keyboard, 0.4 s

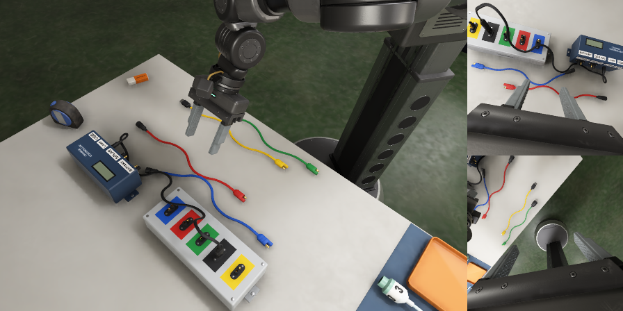R 33 323 726, 0 100 0, -22 0 98, 110. L -48 528 435, -34 87 -36, -74 0 68, 59. Camera 660, 3 80 60, 100 -3 0

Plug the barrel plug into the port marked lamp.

L> a6 f8 s1 i1 e4 l2 x9
